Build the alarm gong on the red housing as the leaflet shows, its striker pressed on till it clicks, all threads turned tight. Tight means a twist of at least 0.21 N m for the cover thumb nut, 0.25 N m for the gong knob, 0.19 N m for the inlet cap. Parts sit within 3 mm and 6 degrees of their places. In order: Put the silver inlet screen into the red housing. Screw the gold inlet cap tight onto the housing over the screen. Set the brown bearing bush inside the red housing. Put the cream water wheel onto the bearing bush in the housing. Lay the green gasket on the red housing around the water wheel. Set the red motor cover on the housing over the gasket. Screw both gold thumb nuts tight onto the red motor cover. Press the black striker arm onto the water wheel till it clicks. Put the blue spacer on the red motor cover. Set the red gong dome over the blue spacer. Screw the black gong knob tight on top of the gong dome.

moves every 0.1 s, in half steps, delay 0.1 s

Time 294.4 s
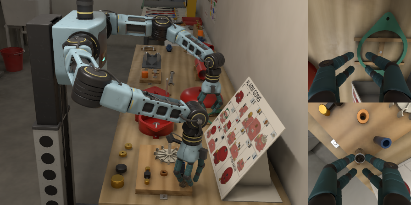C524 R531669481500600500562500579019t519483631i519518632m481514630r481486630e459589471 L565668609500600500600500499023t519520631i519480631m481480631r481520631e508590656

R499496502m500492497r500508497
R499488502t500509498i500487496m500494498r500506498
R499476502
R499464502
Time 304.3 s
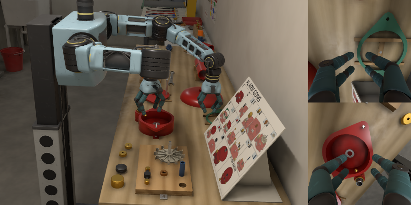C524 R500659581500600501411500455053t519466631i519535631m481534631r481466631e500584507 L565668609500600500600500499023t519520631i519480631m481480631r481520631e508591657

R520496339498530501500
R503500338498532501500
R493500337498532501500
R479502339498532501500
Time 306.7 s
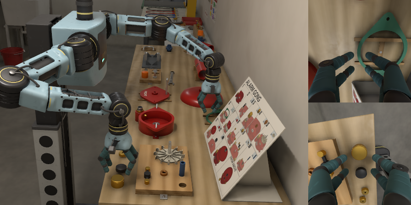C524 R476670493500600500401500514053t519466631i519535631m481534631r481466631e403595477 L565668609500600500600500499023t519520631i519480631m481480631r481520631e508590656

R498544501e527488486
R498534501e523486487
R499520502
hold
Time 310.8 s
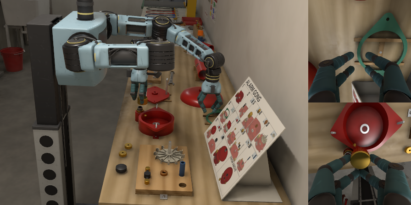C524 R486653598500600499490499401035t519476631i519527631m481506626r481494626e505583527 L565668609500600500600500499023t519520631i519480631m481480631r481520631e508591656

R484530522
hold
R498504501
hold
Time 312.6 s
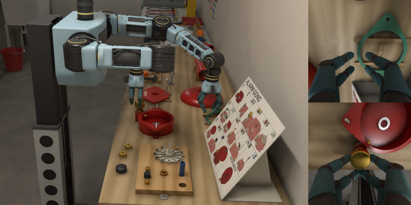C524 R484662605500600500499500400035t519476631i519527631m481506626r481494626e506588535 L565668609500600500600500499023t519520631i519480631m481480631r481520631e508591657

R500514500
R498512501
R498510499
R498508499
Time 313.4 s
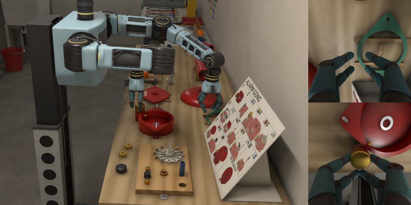C524 R484665605500600500499500400035t519475631i519527631m481506626r481494626e506590535 L565668609500600500600500499023t519520631i519480631m481480631r481520631e508591657

hold
hold
R500500506500548500500t500521493i500466485m500489494r500511494
R503500511500596500500t500522492i500464484m500488493r500512493e500508506
R507498517500636500500m500488493r500512493e499512511
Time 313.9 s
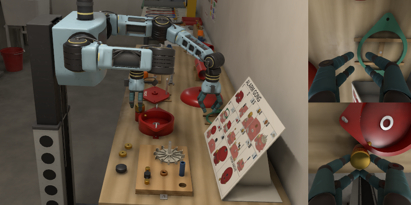C524 R484666605500600500495500400035t519476631i519527631m481506626r481494626e506591536 L565668609500600500600500499023t519520631i519480631m481480631r481520631e508591656

R512498517500650500500t500523492e500512506
R515498514500654500500
R516500512502656499500
R519500507502656499500
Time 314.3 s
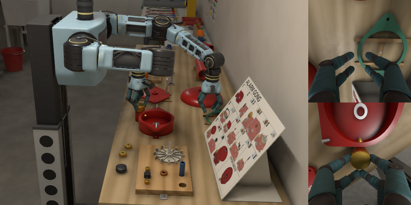C524 R486666608500600499426500432034t518476631i519527631m481506625r481494625e506593537 L565668609500600500600500499023t519520631i519480631m481480631r481520631e508591656

R520500502500656500500
R520500498500656500500
R519500494500656500500e498514486
R517500488499656498500
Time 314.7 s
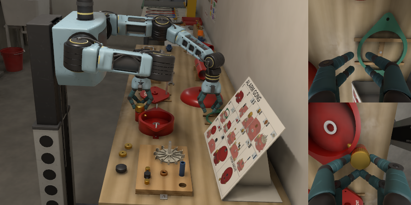C524 R489666609499600500401499512034t518476631i519527631m481506625r481494625e506596536 L565668609500600500600500499023t519520631i519480631m481480631r481520631e508591656

R516498485499656498500
R511500482500658500500
R508500479500658500500
R504500478500656500500
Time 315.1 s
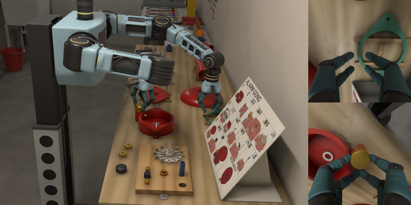C524 R492666607500600500445500584034t519476631i519527631m481506625r481494625e505599533 L565668609500600500600500499023t519520631i519480631m481480631r481520631e508591656

R497500478500656500500e494520475
R494500479500656500500e494518479
R490500480500656500500
R484500482500656500500
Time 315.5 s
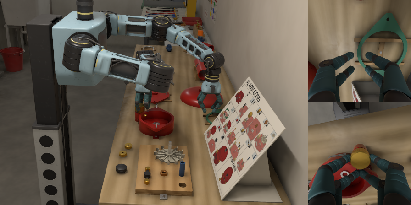C524 R492666603500600500528500596034t519476631i519526631m481506625r481494625e504603528 L565668609500600500600500499023t519520631i519480631m481480631r481520631e508591656

R483500484498656501500
R478500490498658501500
R477500494500658500500e489534497
R477500499500658500500e490534501
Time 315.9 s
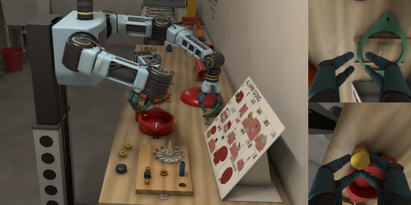C524 R490666601500600500591500541034t519476631i519526631m481506625r481494625e503608526 L565668609500600500600500499023t519520631i519480631m481480631r481520631e508591656

R478500503500656500500
R479500506500656500500
R480500510500648500500
R486500508500608500500
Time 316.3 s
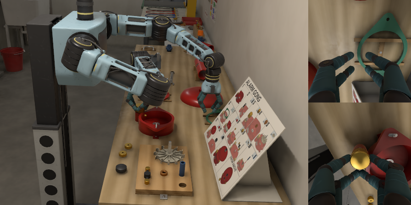C524 R486666602500600500590500457034t519476631i519526631m481506625r481494625e501614527 L565668609500600500600500499023t519520631i519480631m481480631r481520631e508591656

R491498505500562500500
hold
hold
hold
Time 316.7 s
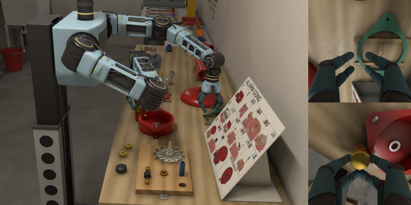C524 R485666603500600500561500420034t519476631i519526631m481506625r481494625e499618528 L565668609500600500600500499023t519520631i519480631m481480631r481520631e508591657

hold
R498500499t500511497i500481494m500494497r500506497
Rt499500500i500499500m500499500r500499500
Rt500498500i500502500m500502500r500498500
Rt500496500i500504500m500504500r500496500
R498500499t500491500i500509500m500517503r500484503
Rt500491500i500509500m500520504r500481504
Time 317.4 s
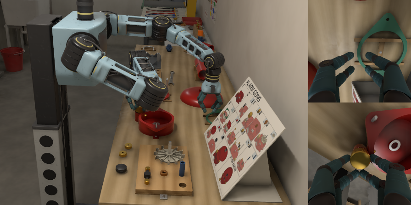C524 R485666603500600500560500420040t518473631i519529631m481508626r481492626e499618528 L565668609500600500600500499023t519520631i519480631m481480631r481520631e508591657

Rt500497500i500503500m500518504r500482504
Ri500498500m500512503r500488503
R501498496500474500500i500496500
R505498488500428500500m500504501r500496501e510472484
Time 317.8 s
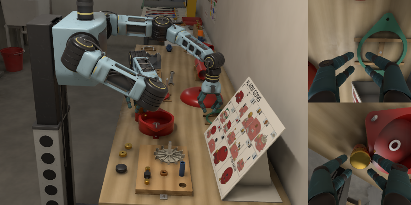C524 R485666603500600500560500420052t518467631i519535631m481527630r481473630e499618528 L565668609500600500600500499023t519520631i519480631m481480631r481520631e508591656

R512498484500384500500t500501500m500503500r500497500e515458479
R518498484500356500500
R522498491500346500500
R522498497500342500500
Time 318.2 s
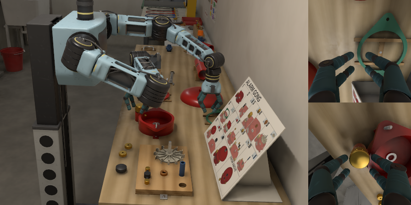C524 R487666601500600500591500459049t518468631i519532631m481531631r481468631e501613526 L565668609500600500600500499023t519520631i519480631m481480631r481520631e508590656

R522500504500342500500
R521500508500342500500
R519498513500342500500e512464511
R515498516500342500500e512464517
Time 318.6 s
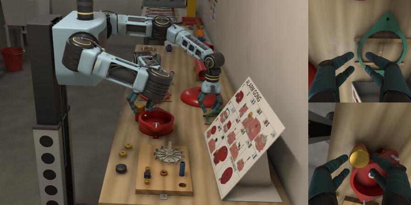C524 R491666601500600500590500544048t518468631i519532631m481532631r481468631e503607526 L565668609500600500600500499023t519520631i519480631m481480631r481520631e508590656

R513498521500342500500e511466522
R507498523500342500500e508472527
R501500525500342500500e507476529
R495500525500342500500e506478527
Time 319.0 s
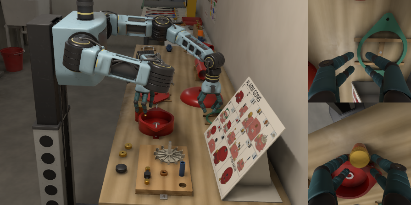C524 R493666604500600500524500597048t518468631i519532631m481532631r481468631e505602529 L565668609500600500600500499023t519520631i519480631m481480631r481520631e508591656

R490500522500342500500
R485498521500342500500
R482498518500342500500
R477498513500342500500
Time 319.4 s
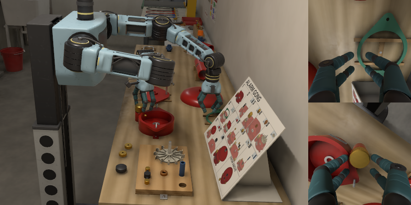C524 R492666608500600500441500581048t518468631i519532631m481532631r481468631e505599534 L565668609500600500600500499023t519520631i519480631m481480631r481520631e508591657

R473500508500342500500e503480516
R472498504500342500500e502480514
R474498497500342500500e502476508
R475500493500342500500
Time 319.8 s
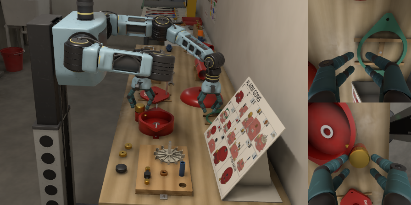C524 R489666610500600500400500506048t518468631i519532631m481532631r481468631e506596537 L565668609500600500600500499023t519520631i519480631m481480631r481520631e508591657

R475500487500342500500
R478500484500342500500
R483498478500342500500
R489498476500342500500
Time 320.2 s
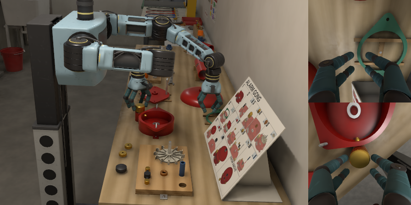C524 R485666608500600500432500427048t518468631i519532631m481532631r481468631e506593537 L565668609500600500600500499023t519520631i519480631m481480631r481520631e508591656

R492498480500368500500
R496500487500414500500
hold
hold
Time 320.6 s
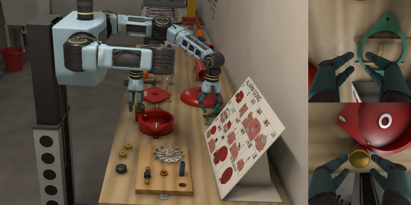C524 R484666605500600500500500400048t518468631i519532631m481532631r481468631e506590535 L565668609500600500600500499023t519520631i519480631m481480631r481520631e508591656

hold
hold
Rt500506500i500494500m500494500r500506500
Rt500512500i500488500m500488500r500512500
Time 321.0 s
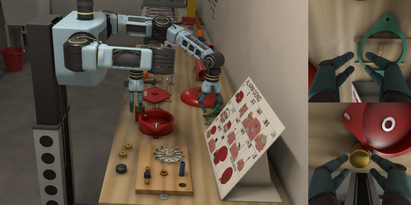C524 R484666605500600500506500400048t518468631i519532631m481532631r481468631e506590535 L565668609500600500600500499023t519520631i519480631m481480631r481520631e508591656

Rt500512500i500488500m500488500r500512500
Rt500501500i500498500m500489500r500511500
Rt500508497i500486496m500492497r500508497
Rt500516494i500474490m500483492r500517492
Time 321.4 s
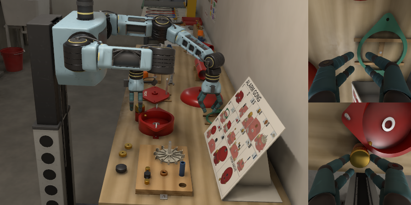C524 R484666605500600500506500400039t518473632i519528632m481519631r481481631e506590535 L565668609500600500600500499023t519520631i519480631m481480631r481520631e508591656

R498500501500508500500t500523491i500465484m500476487r500524487
R500498506500548500500i500466485m500481490r500519490e500498506
R500498515500596500500t500525491i500464484m500487494r500513494
R506498519500634500500m500489495r500511495
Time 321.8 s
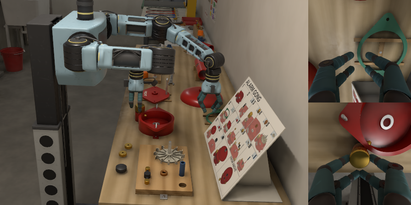C524 R484666605500600500494500400035t518475631i519526631m481506624r481494624e506590535 L565668609500600500600500499023t519520631i519480631m481480631r481520631e508591656

R508498520500650500500
R514498519500656500500
R517498514500658500500
R520498511499658498500e499516498
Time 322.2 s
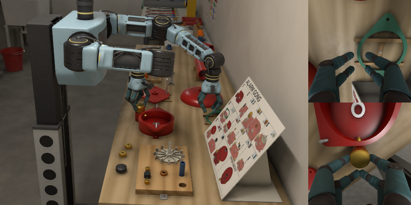C524 R486666609499600500423499436035t518475631i519526631m481506625r481494625e506593537 L565668609500600500600500499023t519520631i519480631m481480631r481520631e508590656

R523498506499658498500e499514496
R523498499499658498500e499512490
R524498495499658498500e499518482
R522498489500658500500e498516480
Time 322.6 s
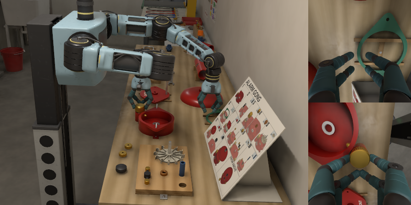C524 R489666609500600500402500518035t518475631i519526631m481506625r481494625e506596537 L565668609500600500600500499023t519520631i519480631m481480631r481520631e508590656

R518498484500658500500
R513498481500658500500
R510498478500658500500
R505498475499658498500
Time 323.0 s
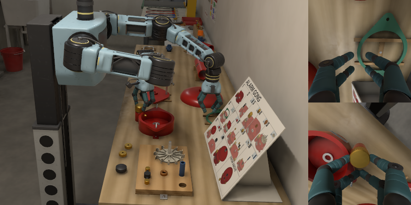C524 R492666607499600500451500587035t518475631i519526631m481506625r481494625e505599533 L565668609500600500600500499023t519520631i519480631m481480631r481520631e508591657

R501498475499660498500e494520473
R492498475498660501500e494520473
R489498476500658500500e492522475
R483498480500658500500e491526478
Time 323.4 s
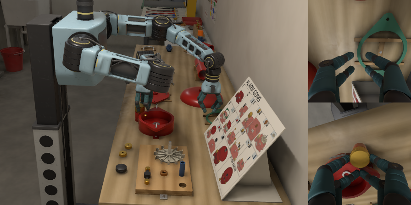C524 R493666603500600500536500593035t518475631i519526631m481506625r481494625e504602529 L565668609500600500600500499023t519520631i519480631m481480631r481520631e508590657

R482498482500658500500e490530480
R478498488500658500500e490532486
R477498492500658500500e489534491
R474498497500658500500e487538500
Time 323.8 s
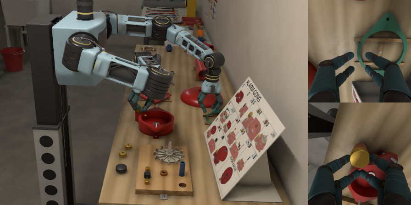C524 R490666600500600500594500533035t518475631i519526631m481506625r481494625e503607526 L565668609500600500600500499023t519520631i519480631m481480631r481520631e508590656

R474500504500660500500e487540504
R475498508500660500500e486542508
R478498511500652500500e485542513
R486498508500610500500e488532510
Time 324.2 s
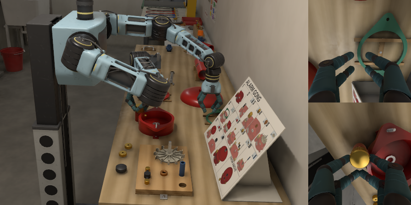C524 R486666601500600500586500448035t518475631i519526631m481506625r481494625e501613526 L565668609500600500600500499023t519520631i519480631m481480631r481520631e508590656

R491498505500562500500e493518504
Re498506501
hold
hold
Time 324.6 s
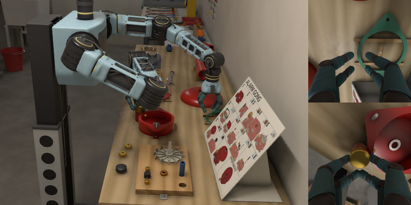C524 R485666602500600500561500421035t518475631i519526631m481506625r481494625e499617528 L565668609500600500600500499023t519520631i519480631m481480631r481520631e508591656

hold
Rt500512497i499481494m500494497r500506497
Rt500499500i500499500m500499500r500499500
Rt500498500i500502500m500502500r500498500
Rt500497500i500504500m500504500r500496500
Rt500493500i500508500m500516503r500485503
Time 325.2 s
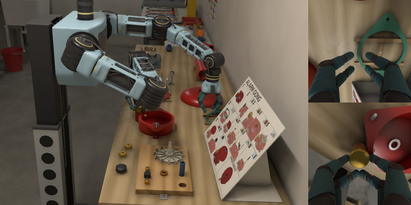C524 R485666602500600500561500420040t518472631i519528632m481507626r481492626e499617528 L565668609500600500600500499023t519520631i519480631m481480631r481520631e508591656

Rt501492499m500519504r500481504
R498500501t501496500i500502500m500518504r500482504
Rt501501500m500513503r500488503
R501500498500474500500r500492502
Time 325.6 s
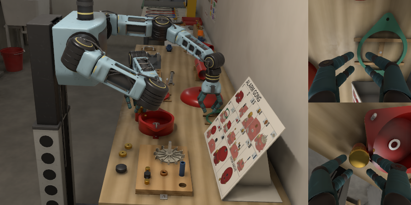C524 R485666602500600500561500420052t519465631i519534632m481525630r481474630e499617528 L565668609500600500600500499023t519520631i519480631m481480631r481520631e508591656

R508500491500428500500t500502500m500505501
R513500488500384500500
R519498488500356500500e514456485
R521498494500346500500e515454489
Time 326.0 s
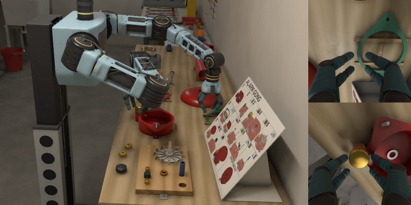C524 R486666601500600500587500450049t519467631i519533632m481531631r481469631e500615527 L565668609500600500600500499023t519520631i519480631m481480631r481520631e508591656

R522498497500344500500e515454493
R522500504500342500500e513460500
R521500508501342502500e512464505
R519500513501342502500e510468512
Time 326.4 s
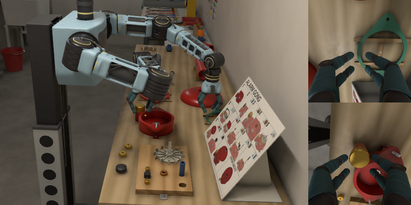C524 R490666601500600500594500534049t519467631i519533632m481532631r481469631e503608526 L565668609500600500600500499023t519520631i519480631m481480631r481520631e508590656

R516498518500342500500e510470518
R513498521500342500500e509472522
R507498523500342500500e508474527
R501498525500342500500e508476525
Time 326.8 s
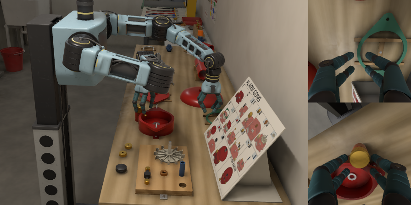C524 R493666603500600500534500594049t519467631i519533632m481532631r481469631e504603528 L565668609500600500600500499023t519520631i519480631m481480631r481520631e508590656

R495498525502342499500e506478525
R490500522500342500500e505480524
R485500521500342500500e504482526
R482500518500342500500e503482524
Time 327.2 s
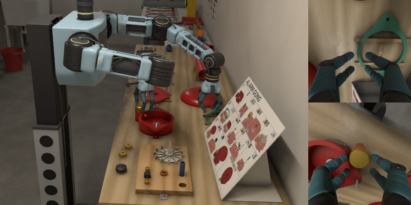C524 R492666607500600500450500586049t519467631i519533632m481532631r481469631e505599533 L565668609500600500600500499023t519520631i519480631m481480631r481520631e508590656

R477498513500342500500e503480522
R473498508500342500500
R471498502500342500500
R474500497500342500500
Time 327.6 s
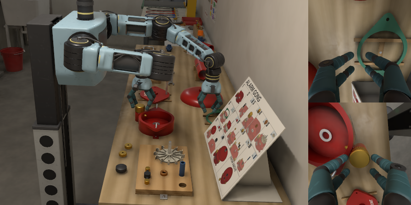C524 R489666609500600500401500517049t519467631i519533632m481532631r481469631e506596537 L565668609500600500600500499023t519520631i519480631m481480631r481520631e508590656

R475500493500342500500
R478498488500342500500
R478498484500342500500e502476493
R483498478500342500500
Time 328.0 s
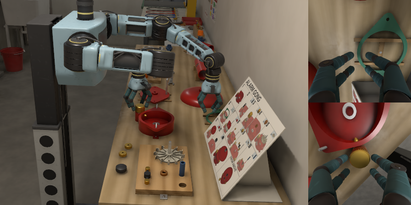C524 R486666608500600500424500435049t519467631i519533632m481532631r481469631e506594538 L565668609500600500600500499023t519520631i519480631m481480631r481520631e508591656

R487500477500342500500
R492500480500368500500
R496500487500416500500
hold
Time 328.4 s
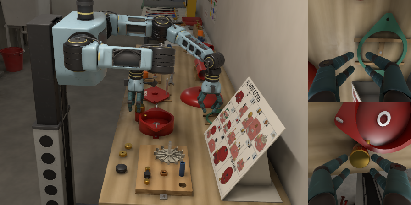C524 R484666605500600500495500400049t519467631i519533632m481532631r481469631e506590536 L565668609500600500600500499023t519520631i519480631m481480631r481520631e508591656

R499498496500486500500
hold
hold
R498500501
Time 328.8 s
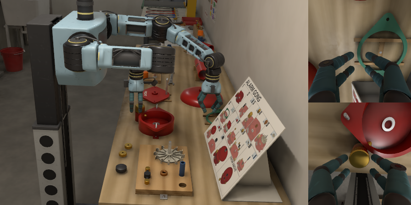C524 R484666604500600500506500400049t519467631i519533632m481532631r481469631e506590535 L565668609500600500600500499023t519520631i519480631m481480631r481520631e508591656

Rt500506500i500493499m500494500r500506500
Rt500512500i500487499m500488500r500512500
Rt500512500i500487500m500488500r500512500
Rt500506500i500494500
Rt500507498i500487496m500492497r500509497
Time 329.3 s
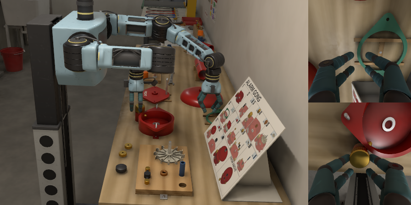C524 R484666605500600500506500400037t519474632i519527632m481521631r481479631e506590535 L565668609500600500600500499023t519520631i519480631m481480631r481520631e508591656

Rt500515494i500474490m500482492r500518492
R498500499500508500500t500521491i500466484m500475487r500525486
R498500507500548500500i500467486m500481490r500519490
R500498515500596500500t500524491i500465484m500487493r500513493
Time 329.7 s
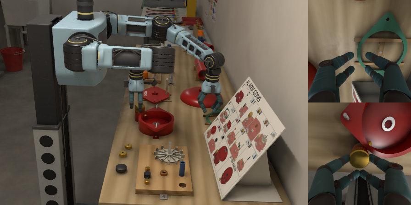C524 R484666605500600500504500400034t519474630i519525631m481506625r481495625e506590535 L565668609500600500600500499023t519520631i519480631m481480631r481520631e508591656

R504498520500634500500
R508498520500650500500t500524492e499516511
R514498519500656500500e498516509
R517498516500658500500e499512504
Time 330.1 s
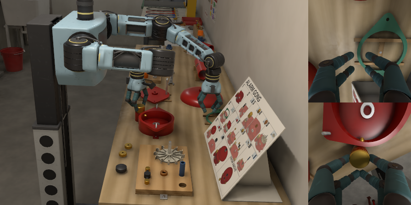C524 R485666608500600500439500421034t519475630i519525631m481506625r481495625e506593537 L565668609500600500600500499023t519520631i519480631m481480631r481520631e508590656

R520498511500658500500
R523498506499658498500
R523498499499658498500
R524498495499658498500
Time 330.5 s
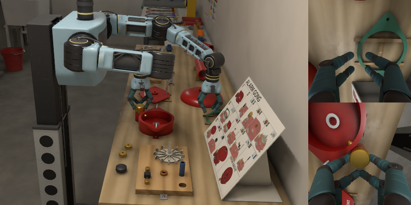C524 R488666609499600500400499496034t519475630i519525631m481506625r481495625e506595537 L565668609500600500600500499023t519520631i519480631m481480631r481520631e508591656

R522498489499658498500
R519498486500658500500
R515498481500658500500e496516474
R510498478500658500500e496514474
